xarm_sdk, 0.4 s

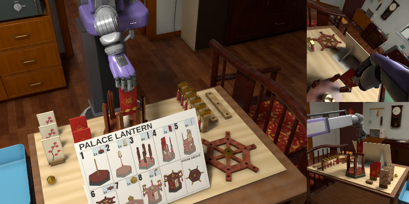R 777 -121 1101, -9 0 -100, 98 17 -9, 0, tips 17 42 122, 22 57 121, 4 54 120, -8 31 78, -18 32 70. Base. Camera 1677 -376 1803, -72 28 -64, 37 93 -1
arm.set_servo_cartesian([777.4, -120.9, 1101.0, -174.7, -0.9, 99.9])
arm.set_gripper_position(0)
arm.move_thumb(16.6, 41.6, 121.7)
arm.move_index(22.0, 56.9, 120.6)
arm.move_middle(4.4, 54.0, 120.3)
arm.move_ring(-8.5, 31.5, 77.9)
arm.move_little(-18.0, 31.9, 70.1)
base.move(0.0, 0.0, 0.0)

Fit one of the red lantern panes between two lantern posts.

arm.set_servo_cartesian([777.2, -120.9, 1056.8, -174.7, -0.8, 99.9])
arm.move_thumb(17.0, 54.5, 116.5)
arm.move_index(20.9, 50.0, 118.6)
arm.move_middle(4.6, 48.6, 117.6)
arm.move_ring(-8.5, 31.4, 77.4)
arm.move_little(-17.4, 32.1, 70.5)
base.move(-0.1, 0.1, 0.0)
